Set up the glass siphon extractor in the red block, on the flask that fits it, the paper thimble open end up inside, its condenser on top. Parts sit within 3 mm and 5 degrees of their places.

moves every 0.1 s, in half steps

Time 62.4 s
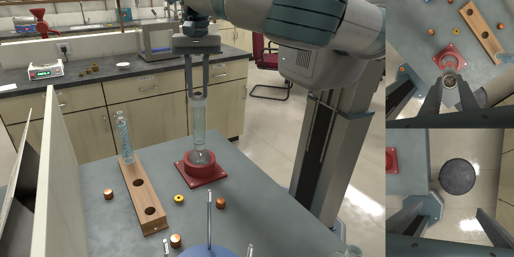C530 R499564529500600500472500596128e535462598 L502573427500600500400500508032e542509352

hold
hold
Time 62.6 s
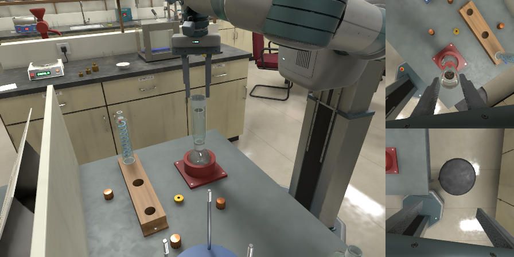C530 R499564529500600500472500596128e535462598 L502573427500600500400500508047e542509352

L504498499
L504496499
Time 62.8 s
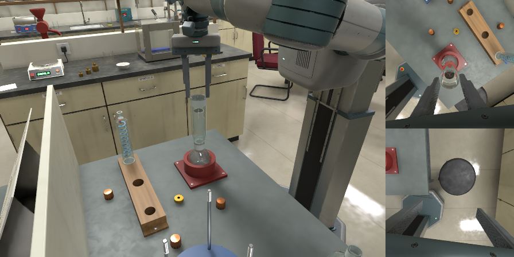C530 R499564529500600500472500596128e535462598 L502573427501600500400501508047e542509352

L504486499
L500476498
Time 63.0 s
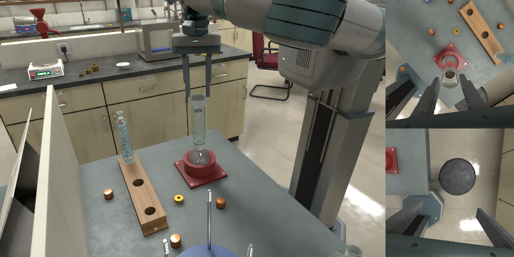C530 R499564529500600500472500596128e535462598 L502572427500600500400500508047e542509352

L482462501
L460456503
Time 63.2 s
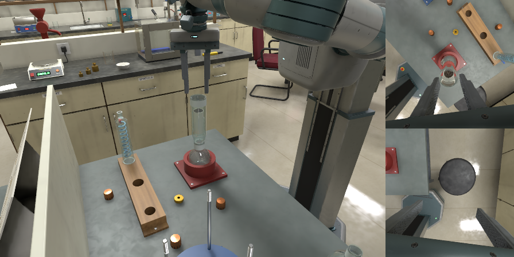C530 R499564529500600500472500596128e535462598 L500569427500600500400500508047e542508353

L428460506
L402474508498500502521
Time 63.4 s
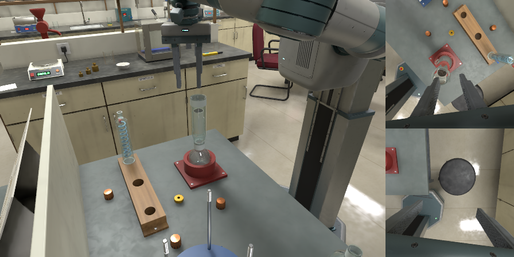C530 R499564529500600500472500596128e535462598 L494565428501600500400501508048e540506356

L386492509
L380506510
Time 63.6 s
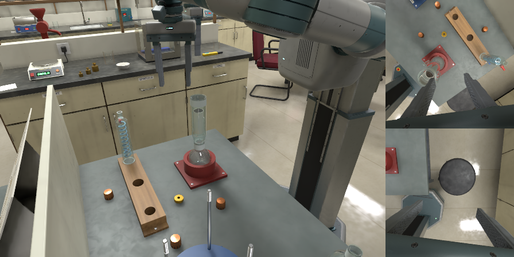C530 R499564529500600500472500596128e535462598 L483565429500600500400500508068e536506361

L380518508
L380524508
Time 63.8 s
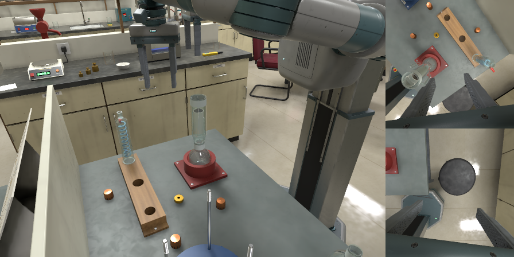C530 R499564529500600500472500596128e535462598 L472566430501600500400501508068e531508368

L382532508
L386540509
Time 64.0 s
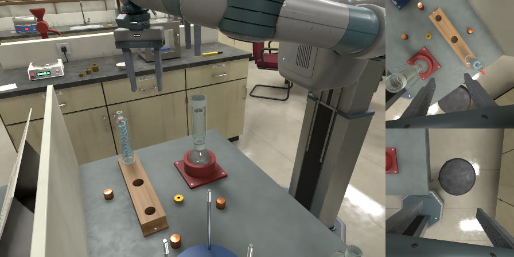C530 R499564529500600500472500596128e535462598 L461569431501600500400501508068e527510375

L390548509
L398554507
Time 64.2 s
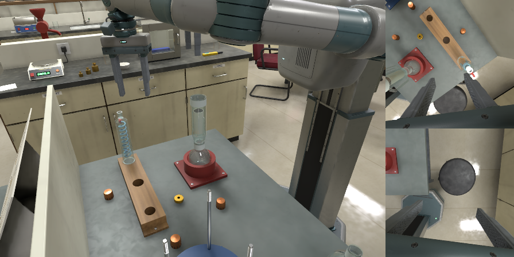C530 R499564529500600500472500596128e535462598 L451574432501600500400501508068e523513383

L414552504
L432546503
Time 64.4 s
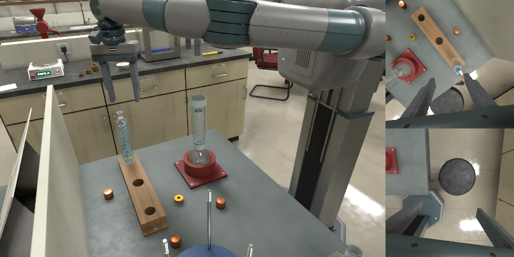C530 R499564529500600500472500596128e535462598 L444579433501600500400501508068e519516391

L454534502
L472524501
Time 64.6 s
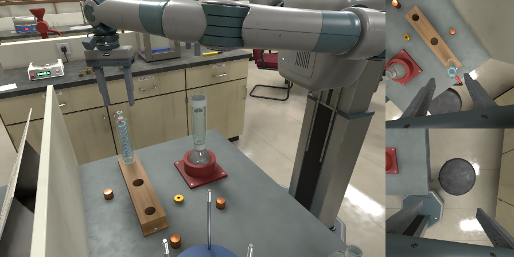C530 R499564529500600500472500596128e535462598 L440582433501600500400501508068e517519397

L488512500
L496504499
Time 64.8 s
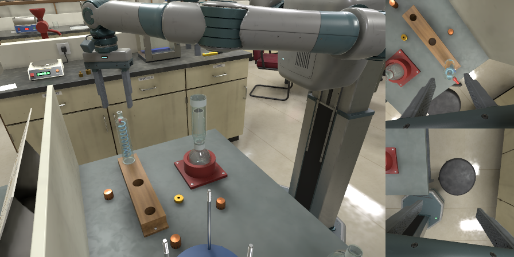C530 R499564529500600500472500596128e535462598 L438583433500600500400500508068e517520399

hold
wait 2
L506508499500502500500
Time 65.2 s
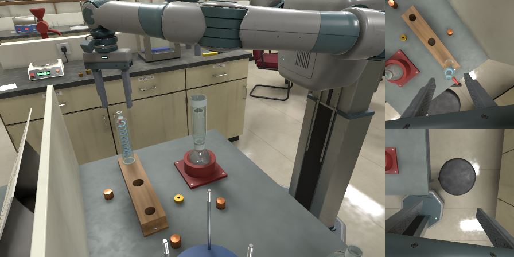C530 R499564529500600500472500596128e535462598 L438583433500600500400500508068e517520399

L506522499
L506546499
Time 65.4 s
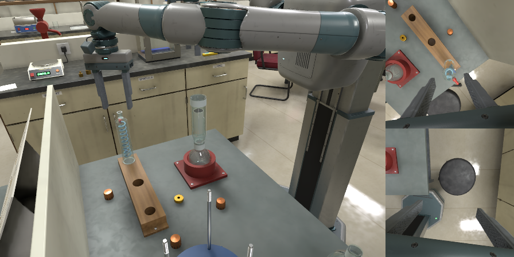C530 R499564529500600500472500596128e535462598 L438584433500600499400500508068e517521399

L506566499502500500500
L506584499
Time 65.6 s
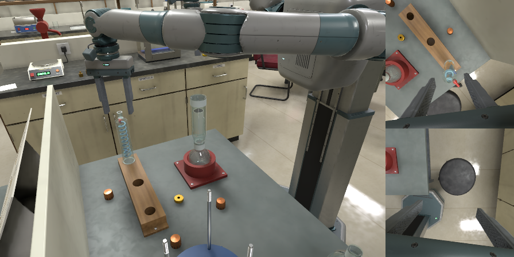C530 R499564529500600500472500596128e535462598 L438590433500600500400500509068e517524398

L504590499
L504584499
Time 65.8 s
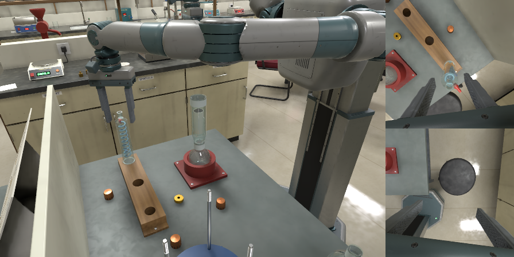C530 R499564529500600500472500596128e535462598 L438598433500600500400500508068e516529398

L504572499
L504552499
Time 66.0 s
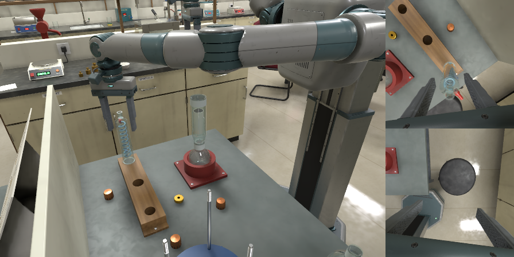C530 R499564529500600500472500596128e535462598 L438605433500600500400500508068e516533398

L504534499
L504516497
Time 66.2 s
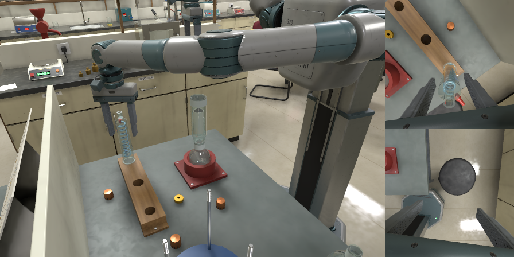C530 R499564529500600500472500596128e535462598 L439609433500600500400500508068e516535398

hold
hold
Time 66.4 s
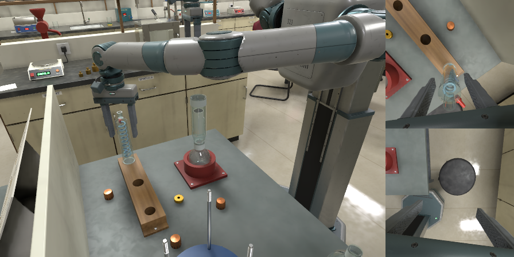C530 R499564529500600500472500596128e535462598 L439610433500600500400500508068e516535398

L504498499500500500460
L504496499500500500460
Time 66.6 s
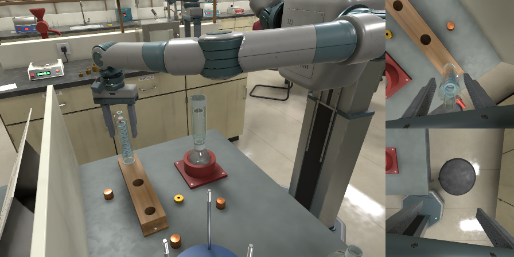C530 R499564529500600500472500596128e535462598 L439610433500600500400500508051e516535398

L504496499500500500475
hold
hold
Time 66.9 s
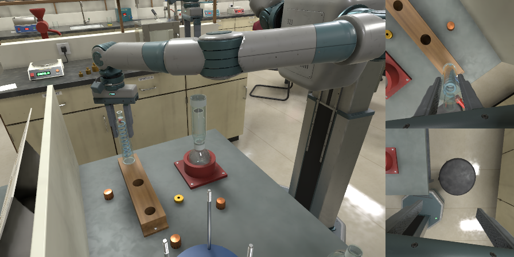C530 R499564529500600500472500596128e535462598 L439610433500600500400500508039e516535398

L504486499
L504470499
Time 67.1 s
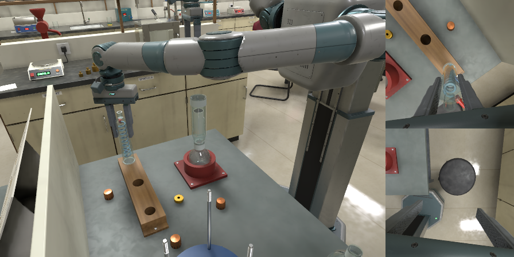C530 R499564529500600500472500596128e535462598 L439610433500600500400500508039e516535398

L504442499
L504418499
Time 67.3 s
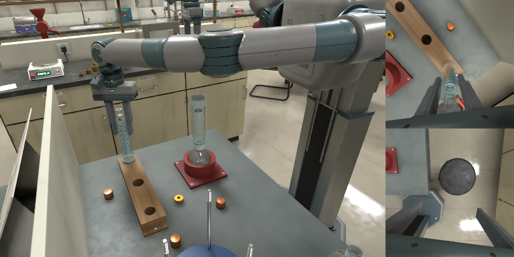C530 R499564529500600500472500596128e535462598 L439606433500600500400500508039e516533398

L508390499
L512374498
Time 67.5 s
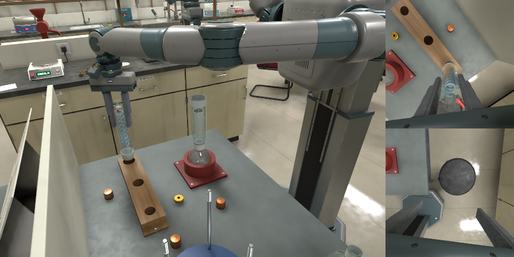C530 R499564529500600500472500596128e535462598 L439597433500600500400500508039e517528397

L520362497
L528362495
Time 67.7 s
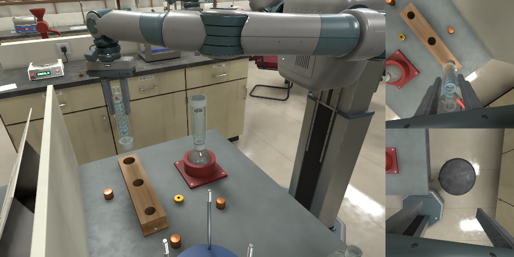C530 R499564529500600500472500596128e535462598 L440586433500600500400500508039e517522397

L538364496
L546366494e521422480
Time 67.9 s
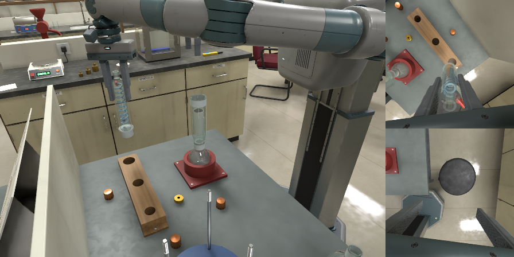C530 R499564529500600500472500596128e535462598 L442574433500600500400500508039e519515394

L556370495e526422473
L566374493
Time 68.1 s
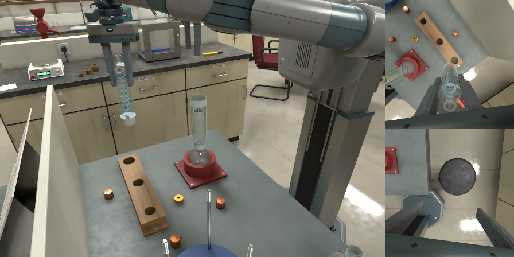C530 R499564529500600500472500596128e535462598 L447562433500600500400500508039e521507391

L578382493
L588388491
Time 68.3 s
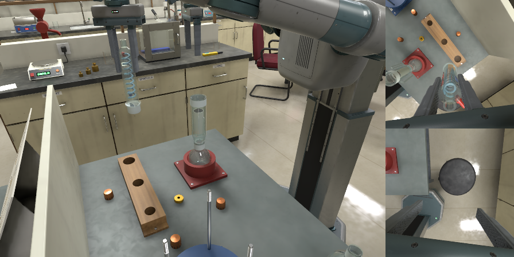C530 R499564529500600500472500596128e535462598 L453552432500600500400500508039e524501387

L598398490e548434447
L607410488e555428444
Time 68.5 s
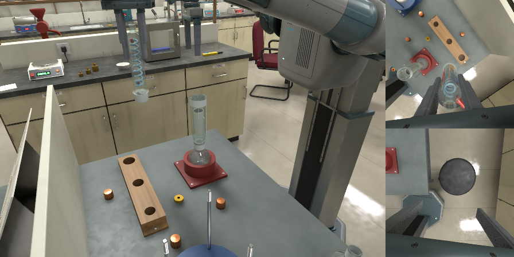C530 R499564529500600500472500596128e535462598 L461542431499600500400499508039e528495382

L620426488e560436437
L628444488e561454431
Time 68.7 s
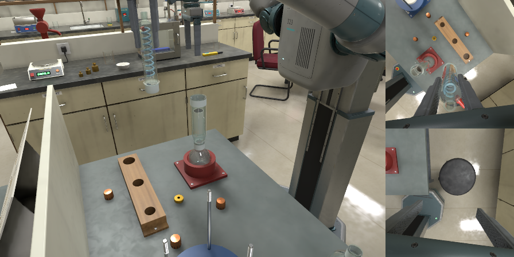C530 R499564529500600500472500596128e535462598 L471535430499600500400499508039e534488376

L634468487e560474425
L631490486
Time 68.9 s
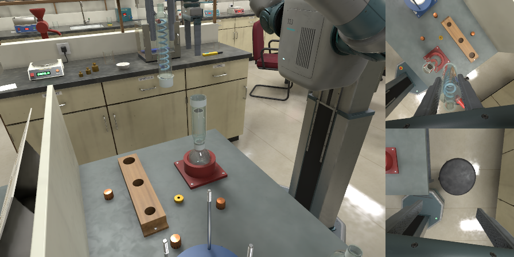C530 R499564529500600500472500596128e535462598 L482532429499600500400499508039e540485370

L618514488
L598528490
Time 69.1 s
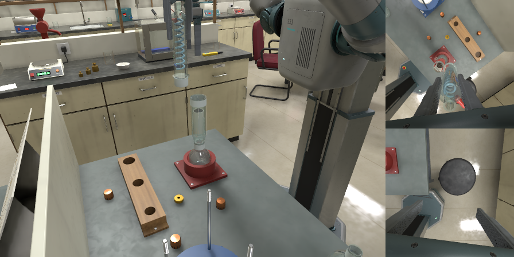C530 R499564529500600500472500596128e535462598 L493532428499600500400499508039e545485363

L568530495
L544524497
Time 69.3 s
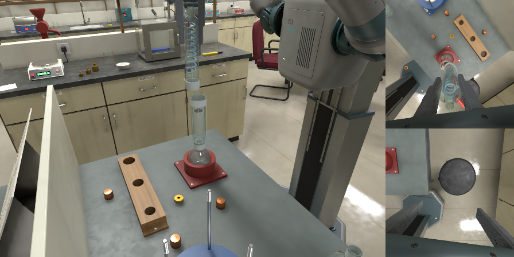C530 R499564529500600500472500596128e535462598 L500535427499600500400499508039e547486359

L522514500
hold
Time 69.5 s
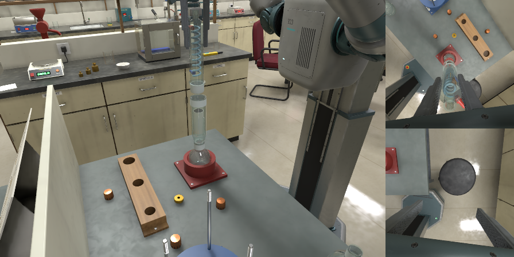C530 R499564529500600500472500596128e535462598 L502537427500600500400500508039e548486358

L504500499
hold
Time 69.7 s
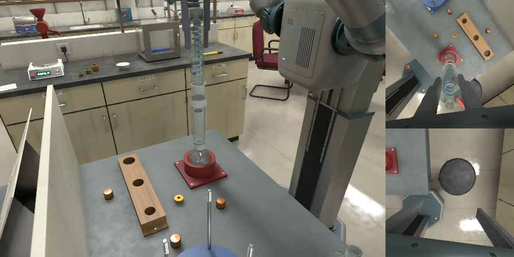C530 R499564529500600500472500596128e535462598 L502537427500600500400500508039e548487358

hold
L504504497
L504512497
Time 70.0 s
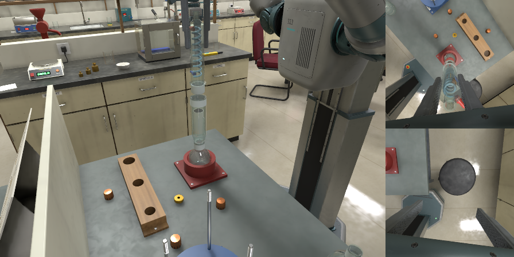C530 R499564529500600500472500596128e535462598 L502537427500600500400500508039e548487357

L504520497
L504522497
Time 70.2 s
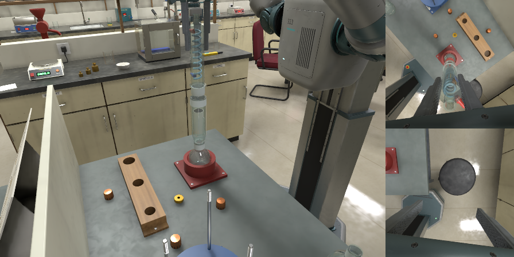C530 R499564529500600500472500596128e535462598 L502539427500600500400500508039e547488357

L504524499
L502526500
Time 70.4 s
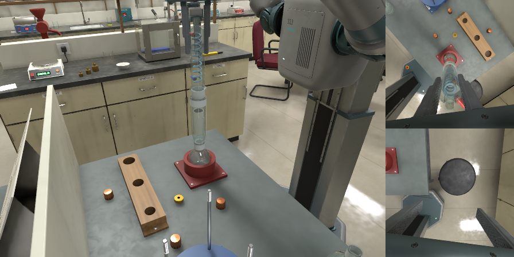C530 R499564529500600500472500596128e535462598 L502542427500600500400500508039e547489356

L502526500
L504524499e497512496
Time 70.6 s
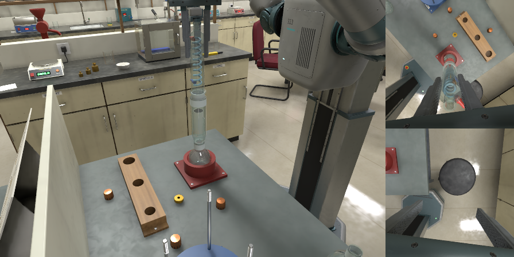C530 R499564529500600500472500596128e535462598 L502544427500600500400500508039e547491356

L504520499e499508496
L504514499
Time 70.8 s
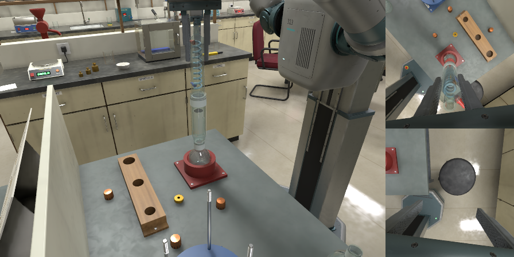C530 R499564529500600500472500596128e535462598 L502547427500600500400500508039e547491356

hold
hold
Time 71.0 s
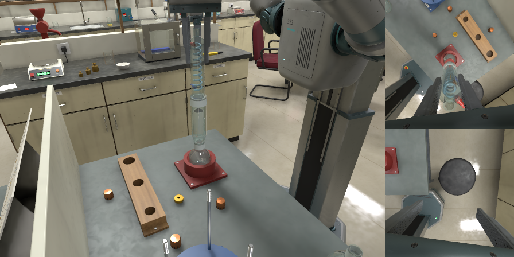C530 R499564529500600500472500596128e535462598 L502548427500600500400500508039e547491356

hold
L502500500500500500537
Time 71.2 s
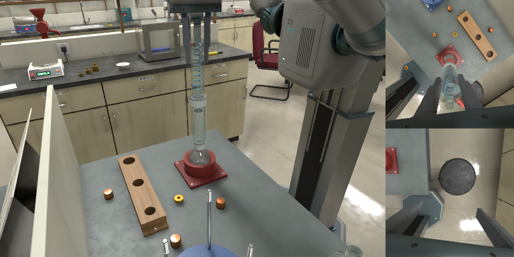C530 R499564529500600500472500596128e535462598 L502548427500600500400500508039e547491356

hold
hold
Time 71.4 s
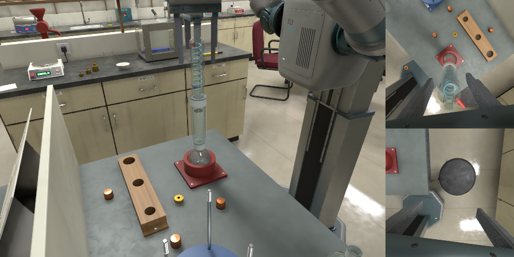C530 R499564529500600500472500596128e535462598 L502548427500600500400500508076e547491356

hold
L503496493
L504490485
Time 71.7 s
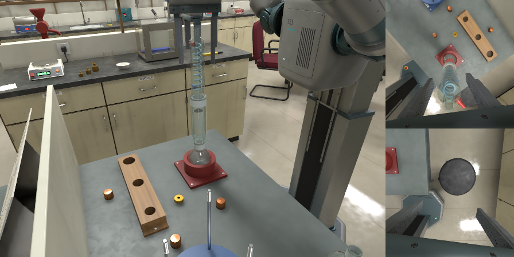C530 R499564529500600500472500596128e535462598 L502548427500600500400500508076e547492356

L501480469
L500468451
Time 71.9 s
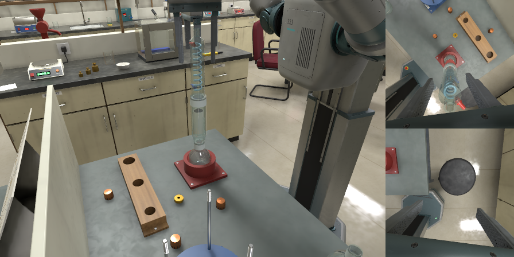C530 R499564529500600500472500596128e535462598 L502546425500600500400500508076e548491354

L498458429
L497450409
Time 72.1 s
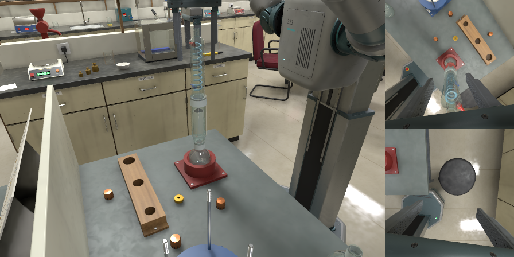C530 R499564529500600500472500596128e535462598 L502543420500600500400500508076e550491352

L495448399
L496452395e553484463
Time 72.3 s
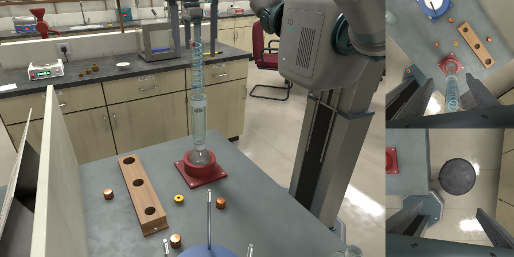C530 R499564529500600500472500596128e535462598 L501538411500600501400500508076e555491348

L496460403e552474471
L498470415e545480476
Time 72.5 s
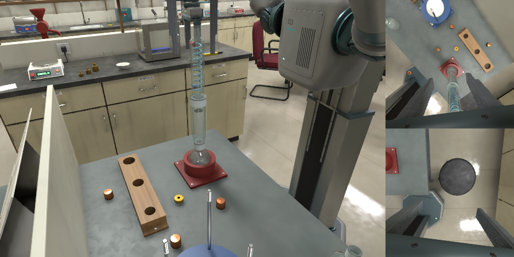C530 R499564529500600500472500596128e535462598 L500535402500600501400500508076e560489345

L499482435e527496481
L499492456e514504487
